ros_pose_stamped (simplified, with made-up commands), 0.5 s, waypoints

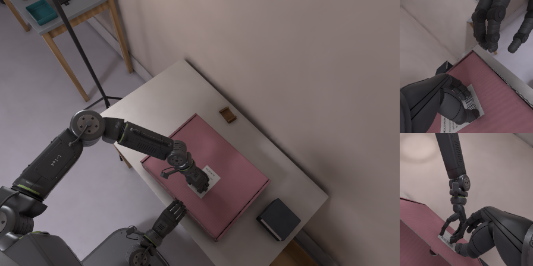R 416 -4 155, 74 9 -66, 66 7 75, 30, tips 13 18 105, 18 61 106, 3 61 105, -11 61 102, -23 63 92. L 528 9 103, 0 -1 -100, -12 99 -1, 30, tips 16 -18 105, 18 -60 105, 3 -61 105, -10 -61 102, -23 -62 92. Base. Camera 339 -122 1140, 32 24 -92, 71 -70 6
right_pose: {position: {x: 0.4159, y: -0.0038, z: 0.1547}, orientation: {x: 0.607, y: 0.681, z: 0.308, w: 0.269}}
right_gripper: {position: 0.0303}
right_thumb: {thumb_x: 0.0125, thumb_y: 0.0180, thumb_z: 0.1046}
right_index: {index_x: 0.0178, index_y: 0.0607, index_z: 0.1056}
right_middle: {middle_x: 0.0032, middle_y: 0.0611, middle_z: 0.1053}
right_ring: {ring_x: -0.0107, ring_y: 0.0614, ring_z: 0.1022}
right_little: {little_x: -0.0232, little_y: 0.0631, little_z: 0.0920}
left_pose: {position: {x: 0.5277, y: 0.0091, z: 0.1031}, orientation: {x: 0.059, y: -0.998, z: 0.004, w: 0.001}}
left_gripper: {position: 0.0302}
left_thumb: {thumb_x: 0.0163, thumb_y: -0.0177, thumb_z: 0.1050}
left_index: {index_x: 0.0176, index_y: -0.0605, index_z: 0.1053}
left_middle: {middle_x: 0.0030, middle_y: -0.0605, middle_z: 0.1050}
left_ring: {ring_x: -0.0104, ring_y: -0.0605, ring_z: 0.1022}
left_little: {little_x: -0.0232, little_y: -0.0624, little_z: 0.0918}
base: {forward: 0.0000, left: 0.0000, turn_left: 0.000}

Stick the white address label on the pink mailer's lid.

right_pose: {position: {x: 0.4097, y: -0.0677, z: 0.1700}, orientation: {x: 0.607, y: 0.681, z: 0.308, w: 0.270}}
right_gripper: {position: 0.0459}
right_thumb: {thumb_x: 0.0124, thumb_y: 0.0080, thumb_z: 0.1046}
right_index: {index_x: 0.0179, index_y: 0.0708, index_z: 0.1057}
right_middle: {middle_x: 0.0032, middle_y: 0.0701, middle_z: 0.1054}
right_ring: {ring_x: -0.0107, ring_y: 0.0706, ring_z: 0.1022}
right_little: {little_x: -0.0232, little_y: 0.0726, little_z: 0.0922}
left_pose: {position: {x: 0.5066, y: 0.0803, z: 0.1552}, orientation: {x: 0.060, y: -0.998, z: 0.005, w: 0.001}}
left_gripper: {position: 0.0431}
left_thumb: {thumb_x: 0.0122, thumb_y: -0.0102, thumb_z: 0.1049}
left_index: {index_x: 0.0176, index_y: -0.0690, index_z: 0.1053}
left_middle: {middle_x: 0.0037, middle_y: -0.0693, middle_z: 0.1050}
left_ring: {ring_x: -0.0104, ring_y: -0.0695, ring_z: 0.1023}
left_little: {little_x: -0.0233, little_y: -0.0709, little_z: 0.0919}
base: {forward: 0.0001, left: 0.0000, turn_left: 0.000}
